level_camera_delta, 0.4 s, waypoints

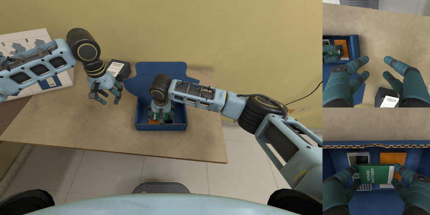R -1 563 334, 0 100 8, -100 0 -1, 66, tips 19 -41 131, 19 42 131, -19 41 131, -19 -41 131. L -200 421 328, 0 100 0, -100 0 -1, 29, tips 19 23 131, 19 -22 131, -19 -23 131, -19 23 131. Base. Head 0 56. Camera 601, 0 83 56, 100 0 0

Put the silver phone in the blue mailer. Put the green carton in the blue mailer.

R500504500500500500512t500493500i500507500m500507500r500493500 L499500500500500500501t500500500i500500500m500499500r500501500 B500500500
